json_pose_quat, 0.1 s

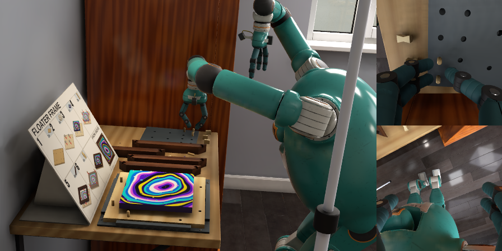R 281 -178 283, 0 0 -100, -17 -99 0, 113, tips 0 -65 145, 12 64 147, -12 65 146. L 495 -120 59, 0 0 -100, 99 14 0, 14, tips 0 16 145, 12 -16 147, -12 -15 147. Base. Camera 123 1587 736, 21 -91 -36, -97 -24 5
{"right": {"position": [0.281, -0.178, 0.283], "rotation": [0.001, 0.996, -0.085, 0.001], "gripper": 0.113, "thumb": [0.000, -0.065, 0.145], "index": [0.012, 0.064, 0.147], "middle": [-0.012, 0.065, 0.146]}, "left": {"position": [0.495, -0.120, 0.059], "rotation": [0.003, -0.654, -0.757, 0.000], "gripper": 0.014, "thumb": [0.000, 0.016, 0.145], "index": [0.012, -0.016, 0.147], "middle": [-0.012, -0.015, 0.147]}, "base": [0.000, 0.000, 0.000]}

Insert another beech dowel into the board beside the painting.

{"right": {"position": [0.281, -0.177, 0.283], "gripper": 0.112}, "left": {"position": [0.495, -0.121, 0.055], "rotation": [0.001, -0.654, -0.757, 0.001], "gripper": 0.015, "index": [0.012, -0.015, 0.147]}}
